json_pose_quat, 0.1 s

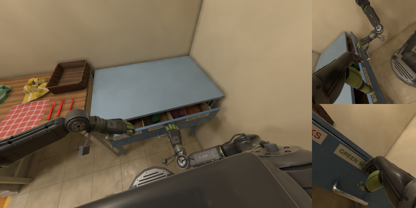R 368 -175 738, 71 1 -71, 71 -2 71, 36, tips 15 21 124, 21 72 125, 4 72 126, -12 73 122, -28 75 109. L 328 92 904, -1 1 -100, -3 100 1, 96, tips 15 11 123, 21 -104 125, 4 -104 125, -13 -105 122, -28 -103 103. Base. Head -15 52. Camera 93 -19 1430, 59 -16 -79, -26 -97 0
{"right": {"position": [0.368, -0.175, 0.738], "rotation": [0.266, 0.658, 0.648, 0.276], "gripper": 0.036, "thumb": [0.015, 0.021, 0.124], "index": [0.021, 0.072, 0.125], "middle": [0.004, 0.072, 0.126], "ring": [-0.012, 0.073, 0.122], "little": [-0.028, 0.075, 0.109]}, "left": {"position": [0.328, 0.092, 0.904], "rotation": [0.003, 0.013, -1.000, -0.003], "gripper": 0.096, "thumb": [0.015, 0.011, 0.123], "index": [0.021, -0.104, 0.125], "middle": [0.004, -0.104, 0.125], "ring": [-0.013, -0.105, 0.122], "little": [-0.028, -0.103, 0.103]}, "base": [0.000, 0.000, 0.000], "head": [-0.263, 0.909]}

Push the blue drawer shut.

{"right": {"position": [0.392, -0.176, 0.739], "rotation": [0.265, 0.659, 0.647, 0.276], "gripper": 0.039, "thumb": [0.015, 0.021, 0.125], "index": [0.021, 0.073, 0.125], "middle": [0.003, 0.078, 0.126], "ring": [-0.012, 0.073, 0.121]}, "left": {"position": [0.329, 0.092, 0.904], "thumb": [0.015, 0.011, 0.124], "index": [0.021, -0.103, 0.124], "ring": [-0.013, -0.105, 0.121]}, "head": [-0.265, 0.909]}
